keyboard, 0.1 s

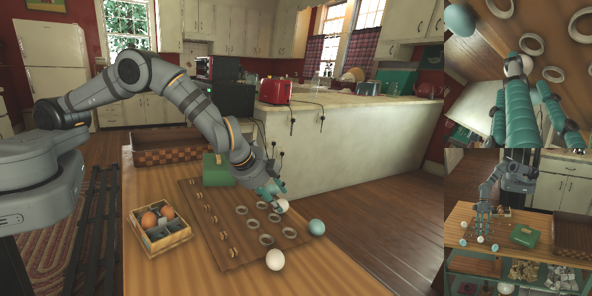R 177 368 568, 56 76 33, -66 65 -38, 56. Base. Camera 434, 1 35 94, 100 -4 0

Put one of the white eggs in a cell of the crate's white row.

> d4 f5 w2 x3
